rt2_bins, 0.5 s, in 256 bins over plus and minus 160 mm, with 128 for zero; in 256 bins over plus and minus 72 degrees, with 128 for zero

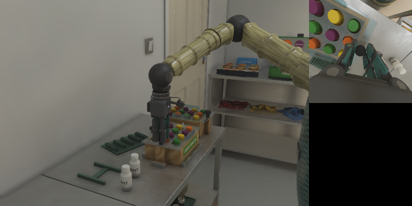R 651 -146 941, 0 0 -100, 0 100 0, 27. Base. Camera 316 844 1399, 33 -90 -30, -94 -34 -1

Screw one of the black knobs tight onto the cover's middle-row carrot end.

0 128 127 129 128 128 67 211 128 128 128
